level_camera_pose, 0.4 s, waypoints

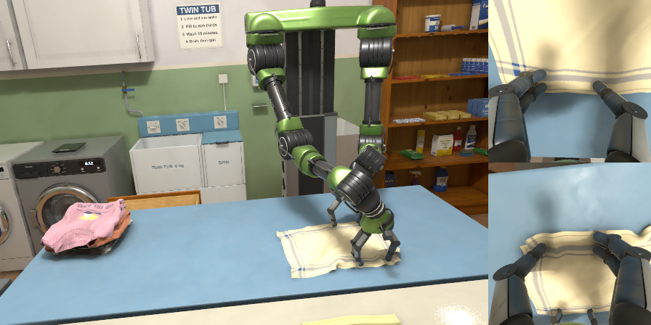R 340 589 867, -3 100 0, -100 -3 -9, 69, tips 0 -44 146, 12 43 146, -12 43 147. L 326 591 1091, 1 100 0, -100 1 -2, 70, tips 0 44 145, 12 -43 146, -12 -42 147. Base. Camera 1458, -2 31 95, 100 6 0
R585647467497600500400497491069t500500500i500500500m500500500 L582648523501600500400501498070t500500500i500500500m500500500 B500500500

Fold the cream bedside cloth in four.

R585648467497600500400497491070 L582648526501600501400501498070m500499500
